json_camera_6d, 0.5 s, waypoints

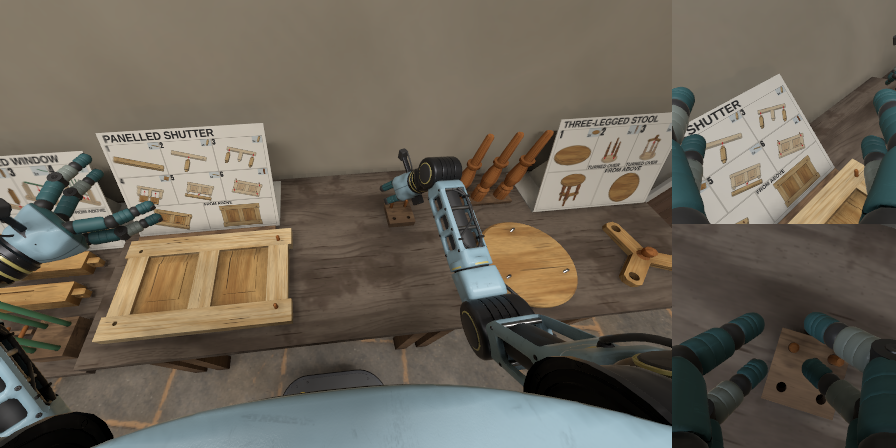R 170 -93 760, -22 7 97, 92 -32 23, 25, tips 19 -20 131, 19 21 131, -19 21 131, -19 -20 131. L -353 -53 418, 52 -66 54, 82 57 -8, 112, tips 19 66 131, 19 -66 131, -19 -66 131, -19 66 131. Base. Camera 677, 0 -56 -83
{"right": {"position": [0.170, -0.093, 0.760], "rotation": [-0.331, -0.944, -0.007, 0.918, -0.324, 0.229], "gripper": 0.025, "thumb": [0.019, -0.020, 0.131], "index": [0.019, 0.021, 0.131], "middle": [-0.019, 0.021, 0.131], "ring": [-0.019, -0.020, 0.131]}, "left": {"position": [-0.353, -0.053, 0.418], "rotation": [0.253, -0.482, -0.839, 0.816, 0.572, -0.082], "gripper": 0.112, "thumb": [0.019, 0.066, 0.131], "index": [0.019, -0.066, 0.131], "middle": [-0.019, -0.066, 0.131], "ring": [-0.019, 0.066, 0.131]}, "base": [0.000, 0.000, 0.000]}

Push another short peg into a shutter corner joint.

{"right": {"position": [0.173, -0.084, 0.804], "rotation": [-0.293, -0.956, -0.011, 0.936, -0.289, 0.200], "gripper": 0.025, "thumb": [0.019, -0.021, 0.131], "index": [0.019, 0.021, 0.131], "middle": [-0.019, 0.020, 0.131], "ring": [-0.019, -0.020, 0.130]}, "left": {"position": [-0.353, -0.053, 0.418], "rotation": [0.254, -0.480, -0.840, 0.816, 0.572, -0.081], "gripper": 0.112, "thumb": [0.019, 0.066, 0.131], "index": [0.019, -0.066, 0.131], "middle": [-0.019, -0.066, 0.131], "ring": [-0.019, 0.066, 0.131]}, "base": [0.000, 0.000, 0.000]}
